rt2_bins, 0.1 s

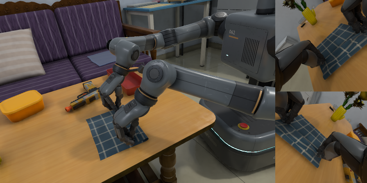R 716 51 476, -1 0 -100, 94 33 -1, 0, tips 15 37 124, 24 48 124, 6 49 125, -13 48 121. L 691 218 474, 0 -1 -100, -100 -4 0, 0, tips 15 -43 123, 24 -48 124, 6 -50 126, -13 -48 121. Base. Camera 720 625 862, -15 -85 -50, -96 24 -11

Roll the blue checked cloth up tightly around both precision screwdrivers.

0 128 128 128 128 128 128 255 128 128 128 128 128 128 128 128 128 128 128 128 128 128 128 128 128 128 255 128 128 128 128 128 128 128 128 128 128 128 128 128 128 128
